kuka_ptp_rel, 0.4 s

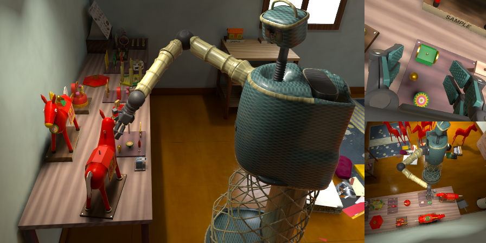R joints 109 37 56 108 63 49 70, 826 -108 142, 53 11 -84, 23 -97 2, 82. Torso joints 602. Base. Camera 409 1312 1153, 3 -84 -54, -100 -7 4

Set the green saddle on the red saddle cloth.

PTP_REL {A1 -4.04, A2 -1.76, A3 -0.07, A4 -4.28, A5 -4.45, A6 -1.45, A7 5.23}
